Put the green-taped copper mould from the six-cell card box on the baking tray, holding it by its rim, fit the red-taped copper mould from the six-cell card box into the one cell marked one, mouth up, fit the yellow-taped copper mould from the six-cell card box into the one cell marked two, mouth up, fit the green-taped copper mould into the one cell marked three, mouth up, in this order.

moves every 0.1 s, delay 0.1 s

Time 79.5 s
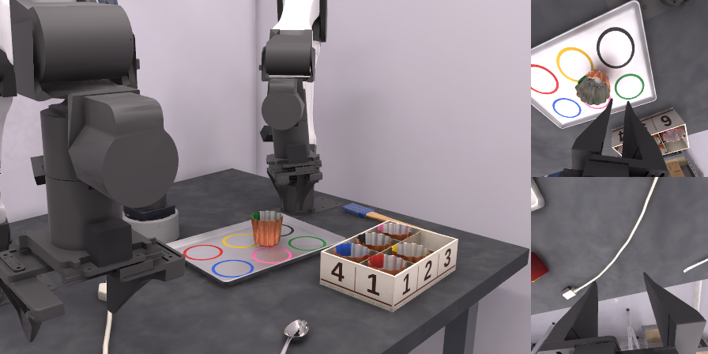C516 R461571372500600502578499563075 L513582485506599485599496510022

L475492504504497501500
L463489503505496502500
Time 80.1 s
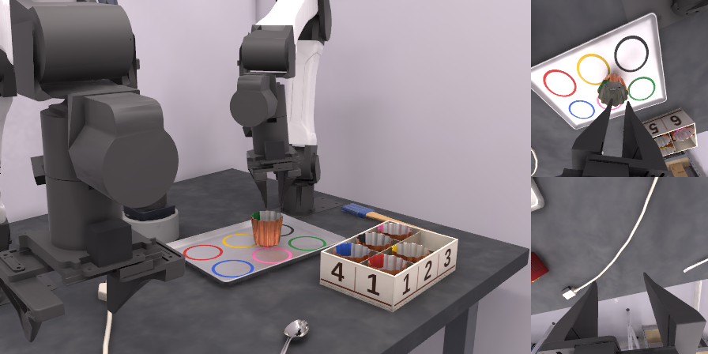C516 R461571372500600502578499563075 L502580485504599487600497509022

L476508501501498502500
L487510503502498501500
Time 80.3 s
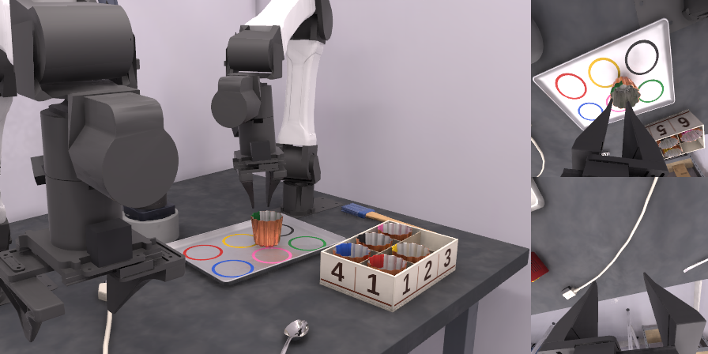C516 R461571372500600502578499563075 L497581485503599488600498508022

L493509502
hold
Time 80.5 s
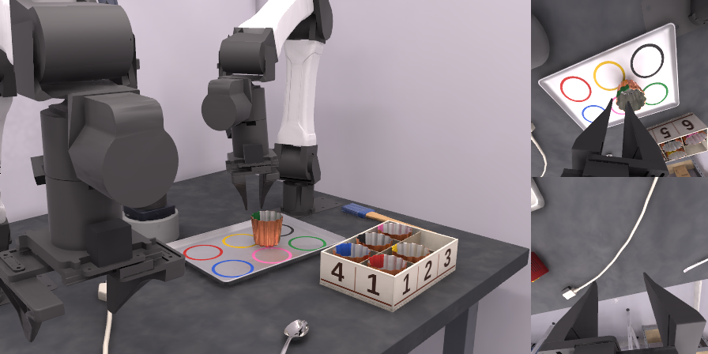C516 R461571372500600502578499563075 L495582486502599488600499509022

hold
L498506503502499500500
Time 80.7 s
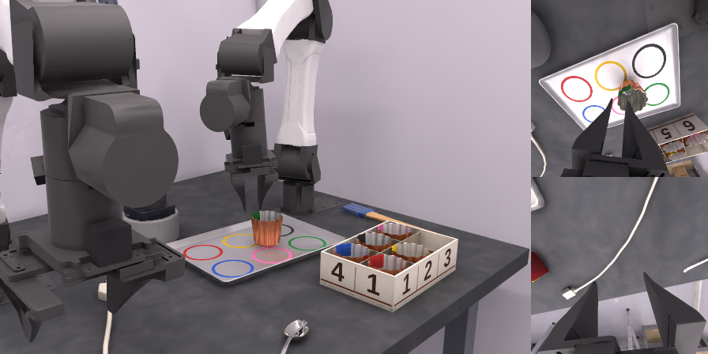C516 R461571372500600502578499563075 L494582486502599488600499509022

hold
hold
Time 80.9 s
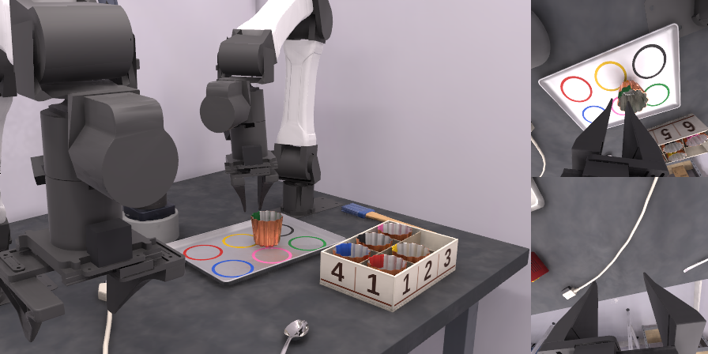C516 R461571372500600502578499563075 L494582486502599488600499510022

L497508501503500500500
L496511500504500500500
L496514500505500499500
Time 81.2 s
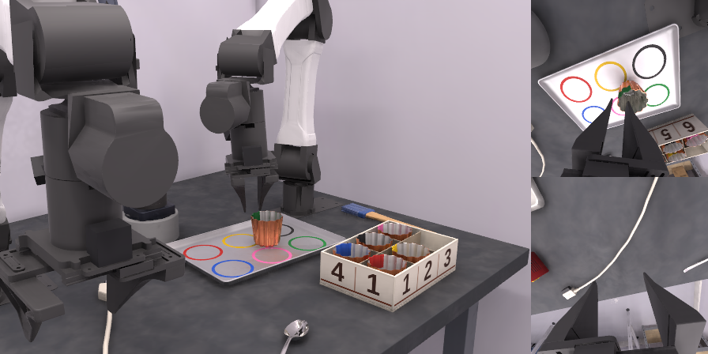C516 R461571372500600502578499563075 L494583486503599489600498510022

L496516500506500499500
L496514500505500499500
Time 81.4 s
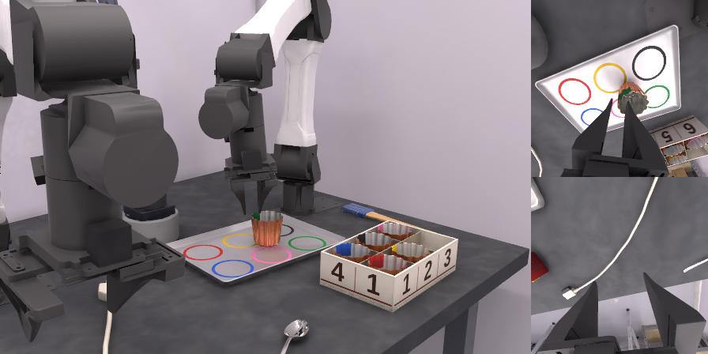C516 R461571372500600502578499563075 L494584486503600491600497510022

L496511500504500499500
hold
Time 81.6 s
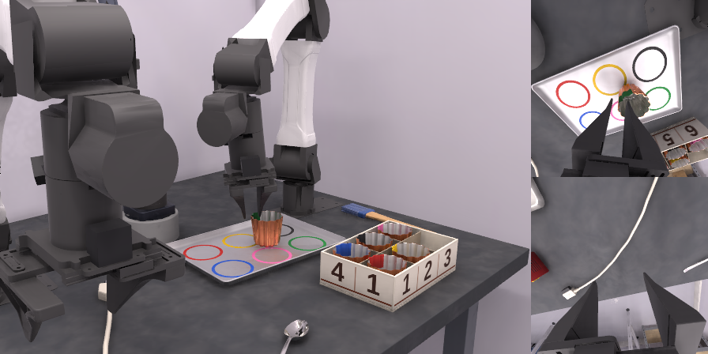C516 R461571372500600502578499563075 L494586486504600494599496509022

hold
hold
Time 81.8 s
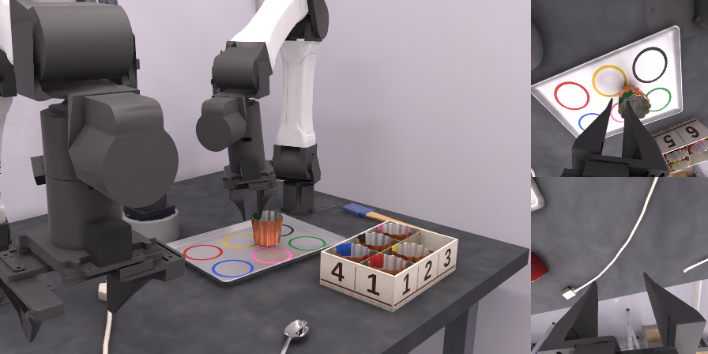C516 R461571372500600502578499563075 L494587486505600495599495509022

L496503500501500501478
hold
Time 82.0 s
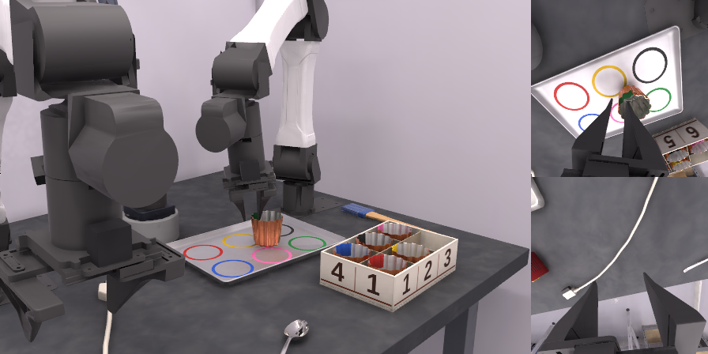C516 R461571372500600502578499563075 L494587486505600495599495509021

hold
hold
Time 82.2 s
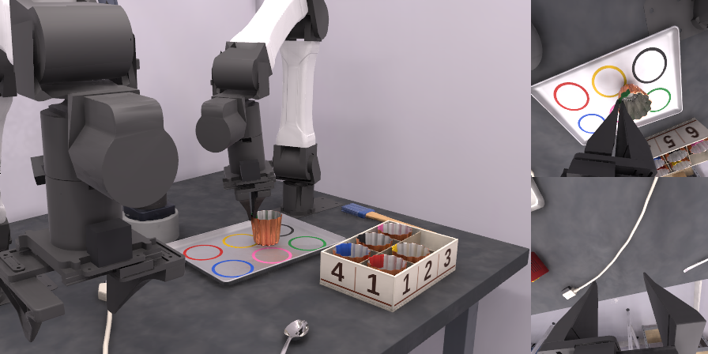C516 R461571372500600502578499563075 L494587486505600495599495509004

L496503499
hold
hold
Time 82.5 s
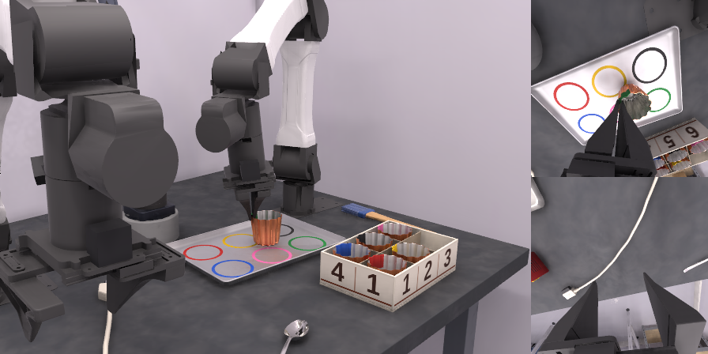C516 R461571372500600502578499563075 L494587486505600495599495509004

L499494505499500502500
L502483509498500502500
L502468510
L502454509497500503500
